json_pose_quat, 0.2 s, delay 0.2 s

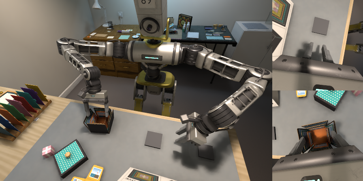R 437 -218 107, 41 8 -91, 18 -98 -1, 89. L 464 184 94, 0 -50 -87, -100 1 0, 30. Base. Camera 771 114 634, -70 -24 -68, -26 96 -7
{"right": {"position": [0.437, -0.218, 0.107], "rotation": [0.022, -0.973, -0.085, -0.215], "gripper": 0.089}, "left": {"position": [0.464, 0.184, 0.094], "rotation": [0.182, 0.680, -0.687, 0.183], "gripper": 0.030}, "base": [0.000, 0.000, 0.000]}

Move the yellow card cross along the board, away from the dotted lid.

{"right": {"position": [0.490, -0.198, 0.127], "rotation": [0.018, -0.979, -0.066, -0.193], "gripper": 0.083}}
